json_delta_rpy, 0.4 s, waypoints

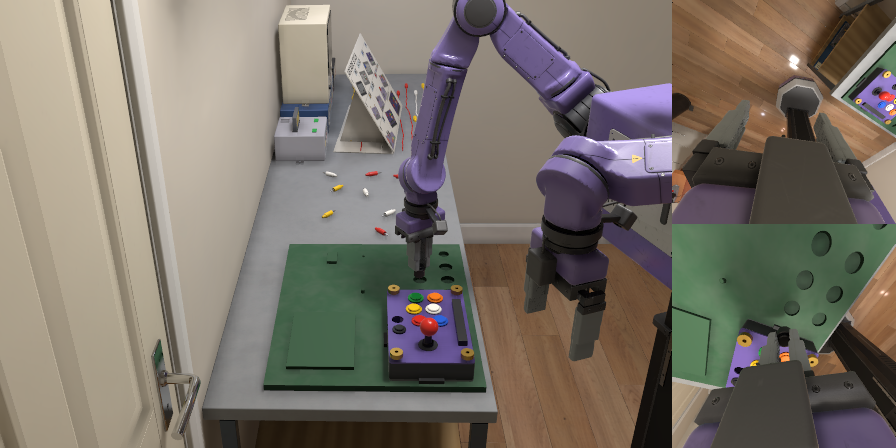R 353 -363 111, -1 -1 -100, -98 -21 1, 17. L 439 242 391, 0 0 -100, 0 -100 0, 94. Base. Camera 939 897 982, -27 -83 -49, -95 32 -2

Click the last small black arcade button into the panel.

{"right": {"position": {"x": 84.2, "y": 97.0, "z": -0.1}, "rotation": {"roll": 0.6, "pitch": -0.3, "yaw": 0.0}, "grip": 0.00}, "left": {"position": {"x": 0.3, "y": 0.2, "z": -0.4}, "rotation": {"roll": -0.1, "pitch": 0.0, "yaw": 0.0}}, "base": {"forward": -0.2, "left": 0.0, "turn_left": 0.0}}
